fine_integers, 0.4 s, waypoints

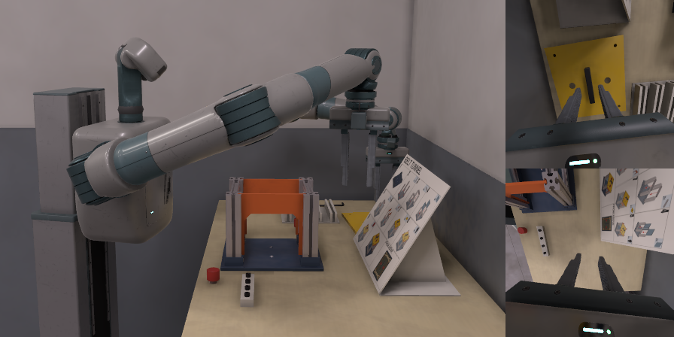R 645 -97 278, 0 0 -100, 100 1 0, 42. L 702 511 91, -1 -1 -100, -96 -27 1, 42. Base. Camera 719 -1487 580, -22 96 -20, 97 22 0
64469,-9742,27801,-22113,-22302,62,4236,70236,51054,9110,24990,-18881,-36,4222,0,0,0

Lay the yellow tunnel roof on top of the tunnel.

64434,-9779,27815,-22108,-22294,65,4236,70136,50947,3349,25152,-18777,-21,4222,4,-4,0
